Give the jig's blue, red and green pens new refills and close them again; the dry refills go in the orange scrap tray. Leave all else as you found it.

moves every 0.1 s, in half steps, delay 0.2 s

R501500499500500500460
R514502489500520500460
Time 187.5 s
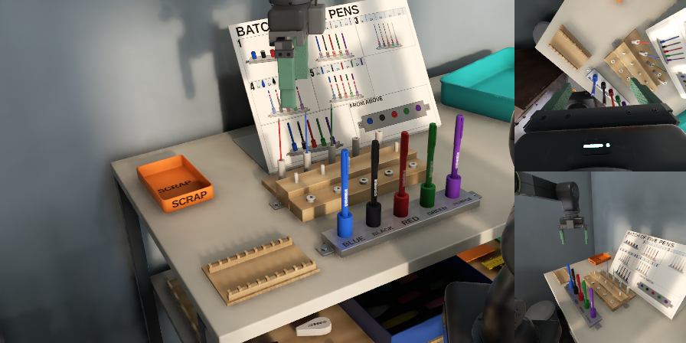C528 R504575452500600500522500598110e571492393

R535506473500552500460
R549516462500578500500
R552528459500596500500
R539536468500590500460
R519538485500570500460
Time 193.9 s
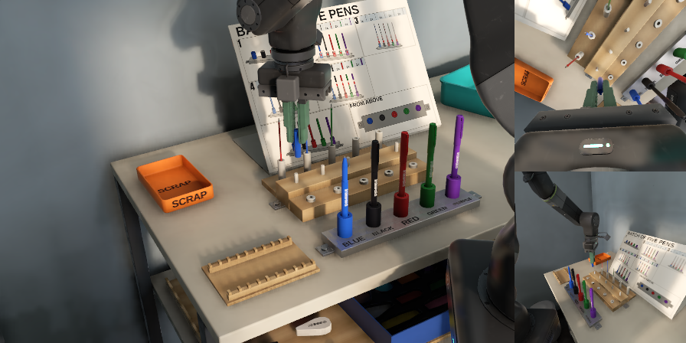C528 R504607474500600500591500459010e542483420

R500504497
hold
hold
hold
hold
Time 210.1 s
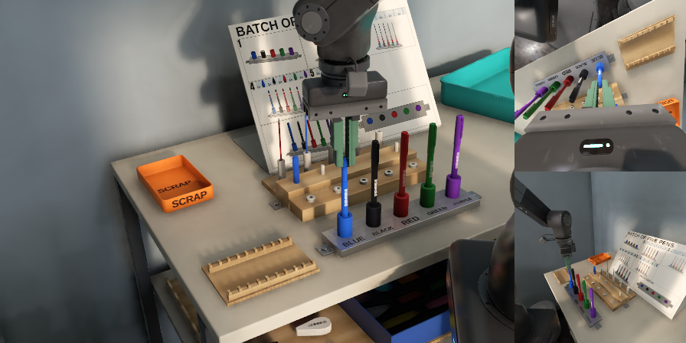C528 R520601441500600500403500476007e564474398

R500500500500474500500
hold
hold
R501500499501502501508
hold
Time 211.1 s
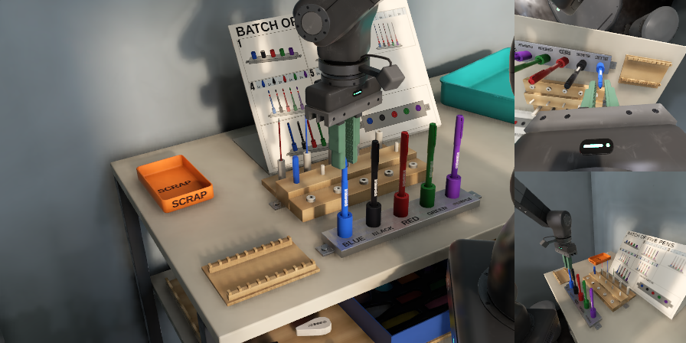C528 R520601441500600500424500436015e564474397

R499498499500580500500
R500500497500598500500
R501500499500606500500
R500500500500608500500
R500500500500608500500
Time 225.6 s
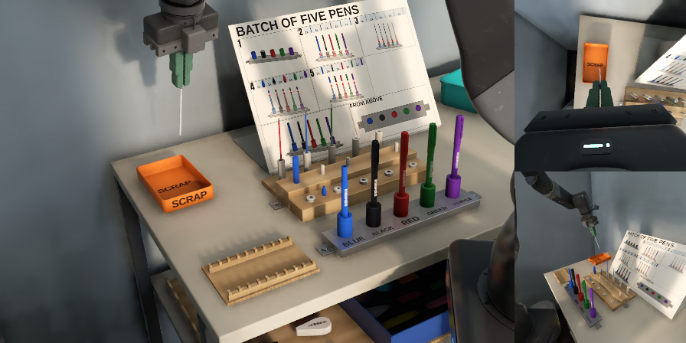C528 R455581485482593531580496559003e532485414

R473570518510510513500
R488556508505506509500
R497536500504502504500
hold
R503502497501500501500
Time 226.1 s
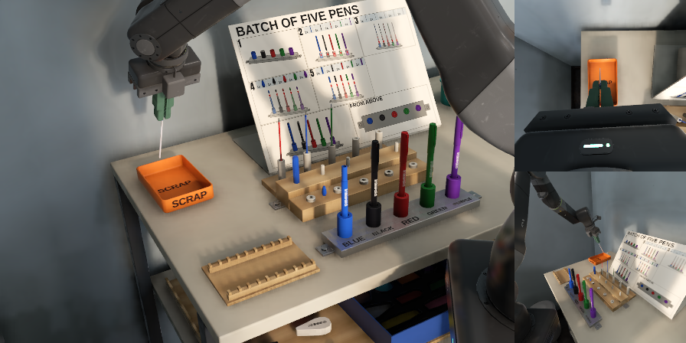C528 R445598491477589540586499552003e519495420

hold
hold
R495522518500506500508
R491544534500512500500
R491548528
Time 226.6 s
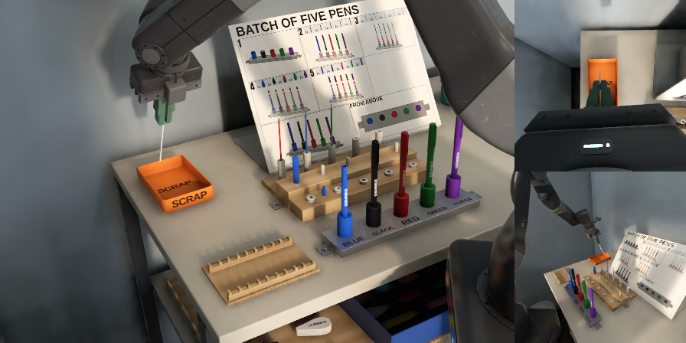C528 R445600492476588541586500551003e518495420

R497536511500502500500
R507526487496500498500
R516526471490500496500
R519532462486500494508
R521538461485500493500
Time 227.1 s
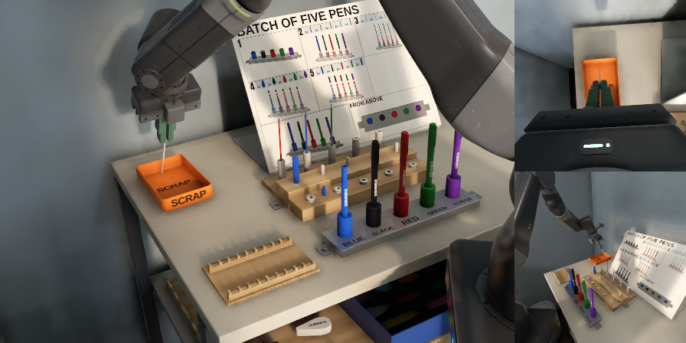C528 R444611495479590539588500547004e512502425

R519542465486500491500
R518542469486500491500
R515544475486500494500
R512546480486500494500
R509544486487500493500
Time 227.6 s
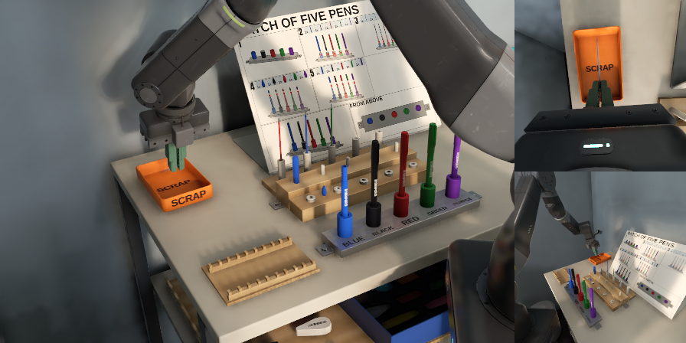C528 R449622486486595527588500547004e509504425

R507538487489500494500
R504520493
R503506497
hold
hold
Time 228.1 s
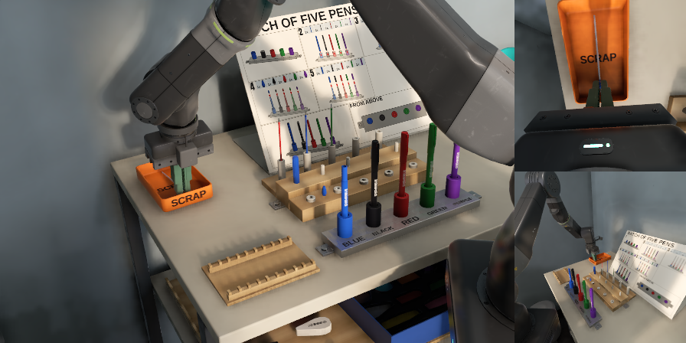C528 R451632483490598518588500547003e505510428

hold
hold
hold
R503496497
hold
hold
hold
R501498499500500500511
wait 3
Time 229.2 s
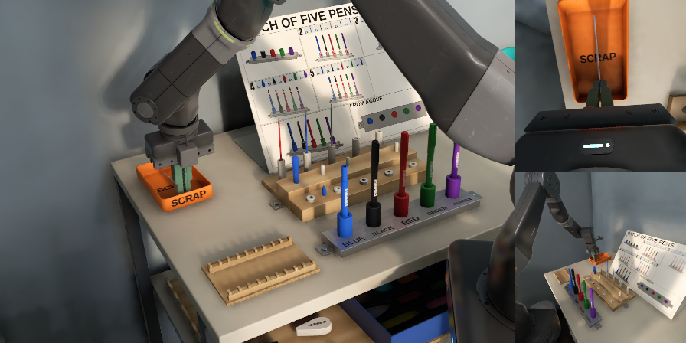C528 R451632483490598518588500547003e505509428

R501490499
R501476499
R504452499499500499500
R507428499497500497500
R514410500494500497500
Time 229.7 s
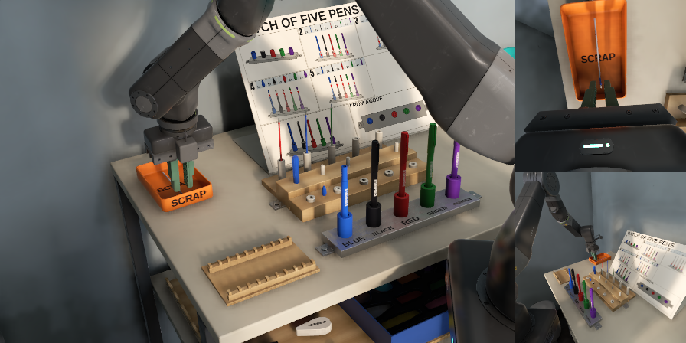C528 R451628483490598518588500547014e506508428

R527406502494500497500
R542412507493500496500
R558422509492500497500
R573436513492500497500
R585452513493500496500
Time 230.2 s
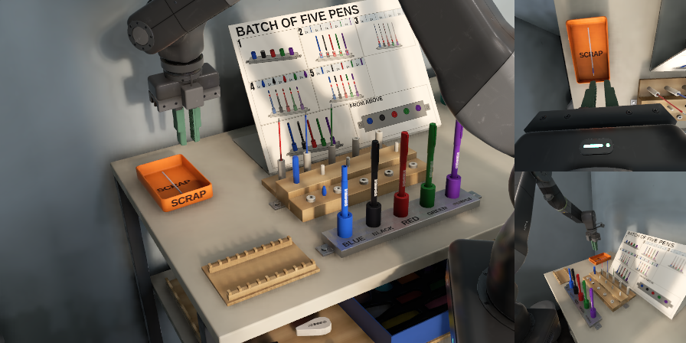C528 R458605484493599513588500547014e518497424

R592468515493500496500
R596480517493500496500
R597488518496500496500
R597494518496500496500
R599496517494500497500
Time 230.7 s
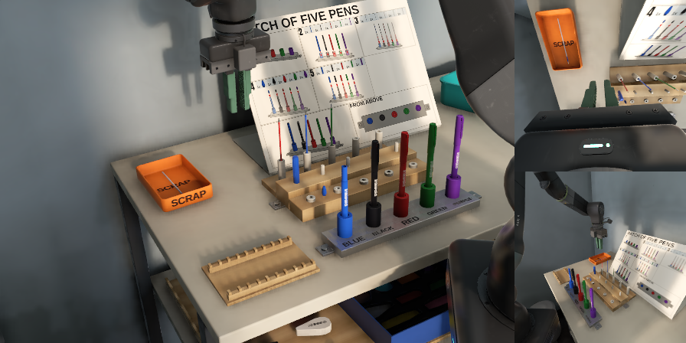C528 R483595489496600506588500547014e533488424

R599496517494500497500
R583506515496500496500
R558524509496500496500
R534540504496500496500
R514544500
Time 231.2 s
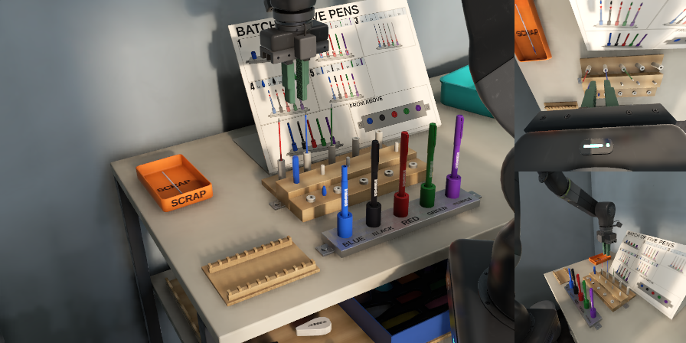C528 R507596494499600501588500547014e544484426

R503534497
R500516497
hold
hold
R501498499500500500486
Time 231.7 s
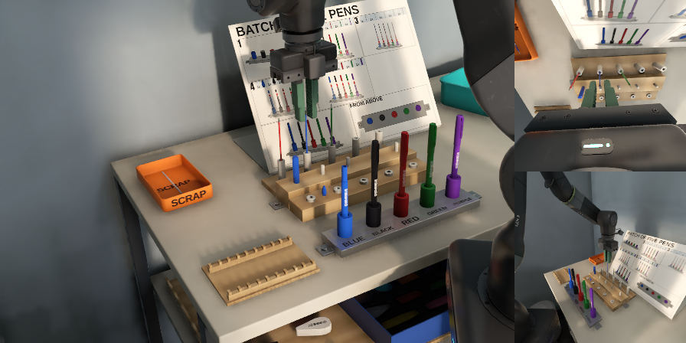C528 R510604494500600500588500547014e542487431

hold
R500498497
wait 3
R501494499
R501478499
R500460497
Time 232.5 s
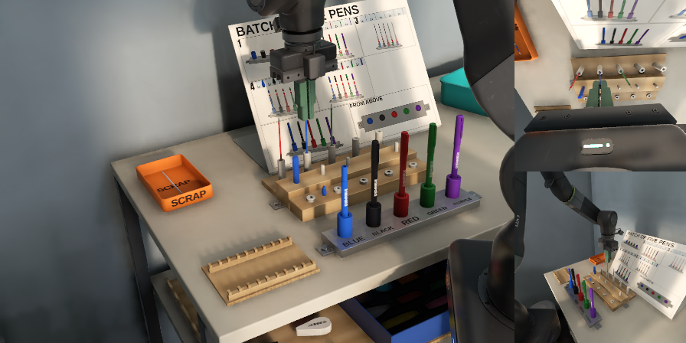C528 R510604494501600500588500547003e542487431

R500444497
R502434496
R504422490500502500500
R505414479
R507418458
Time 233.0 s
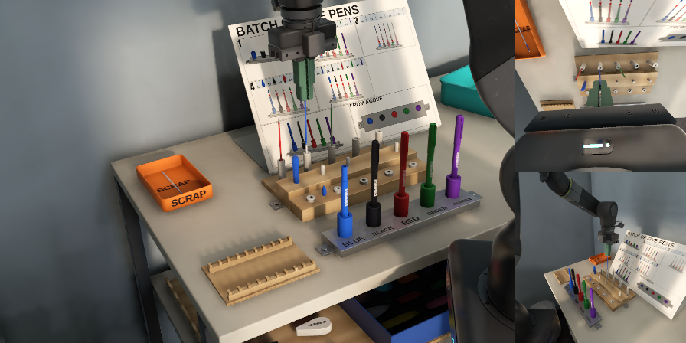C528 R510593494500600500588500547003e546483426

R512430437500502500500
R518452420
R521470409
R519482404
R518488403499502501500
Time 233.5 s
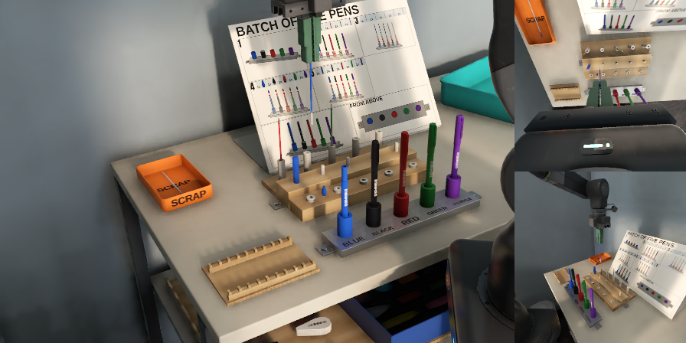C528 R512573481500600500589500546003e558476410

R518490403
R519490404
R518490409
R516494418499502499500
R511506442
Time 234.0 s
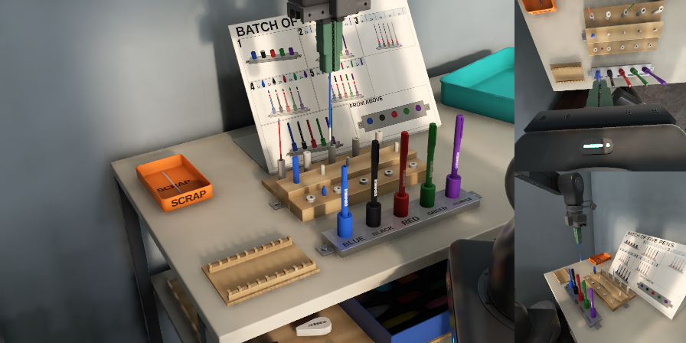C528 R518570455500600500589500545003e574473392

R506516469
R500514489
hold
hold
hold
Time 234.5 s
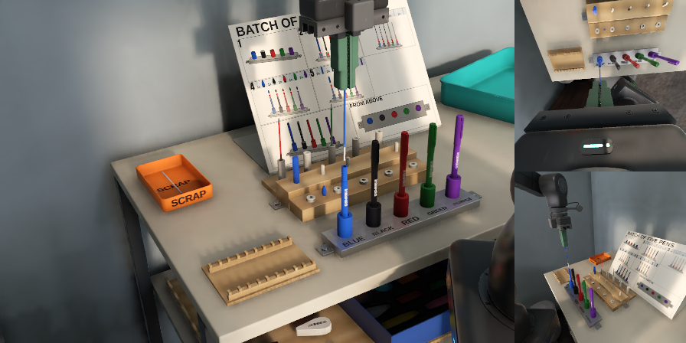C528 R520571441500600500590500544003e583473387

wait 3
R499502499
hold
R500500500
hold
R500500500
R500506500
R503510500
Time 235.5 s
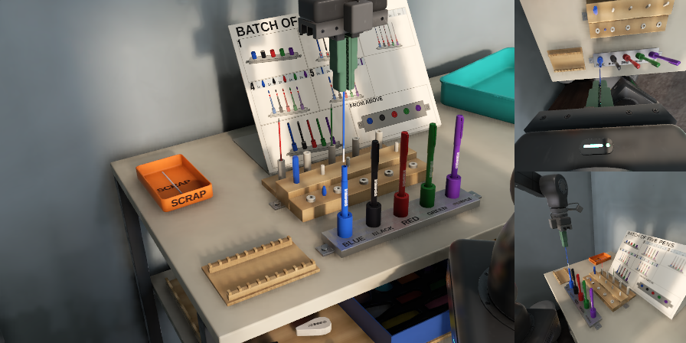C528 R520572441500600500590500544003e582473387

R503510500
R500510500
R499528499
R499552499
R500566500
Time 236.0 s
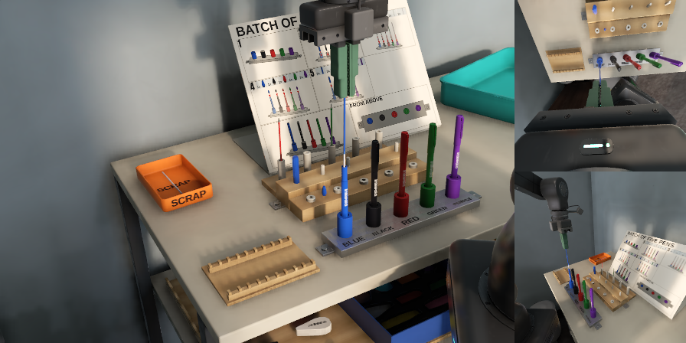C528 R520575442500600500590500544003e581473387

R500570500
R500570500
R499568499
R500560497
R501546499
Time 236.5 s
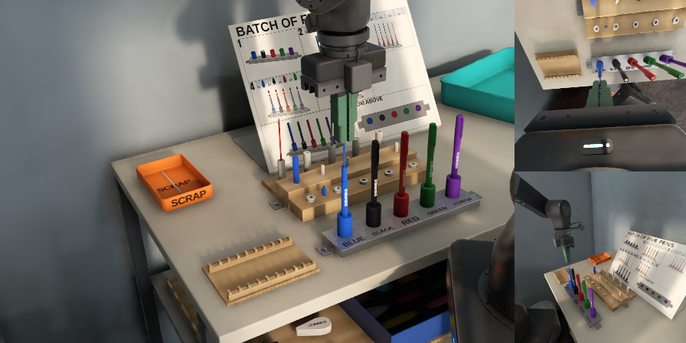C528 R520593442501600500590500544003e571473393

R501524499
hold
hold
hold
R500500500500500500515
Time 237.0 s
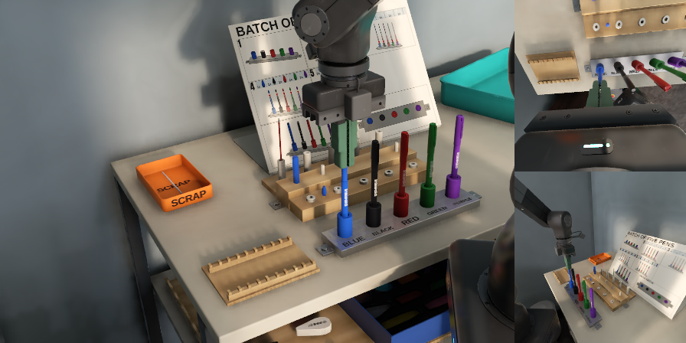C528 R520602441500600500590500544003e563474398

hold
hold
hold
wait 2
R500496500
R500478500
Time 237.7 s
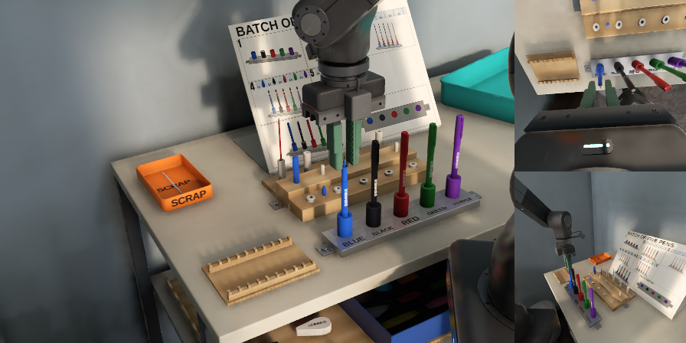C528 R520602441500600500590500544018e563474398

R501464501500496500500
R498466513500474500500
R494482531500450500500
R487508556500430500500
R484530576500418500500
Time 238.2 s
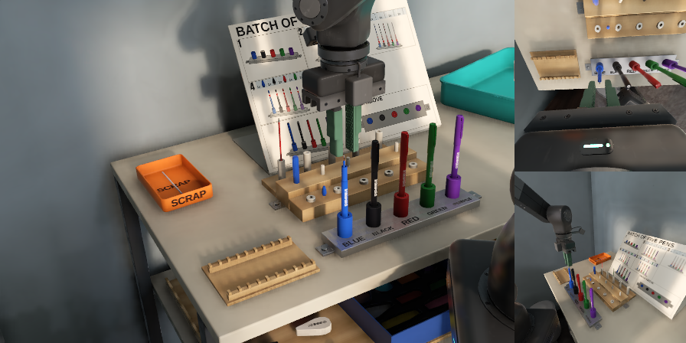C528 R520596443500600500586500552018e567473396

R484550579500410500500
R487562570501404501500
R489574555501402501500
R492582541503404500500
R495580524503414500500
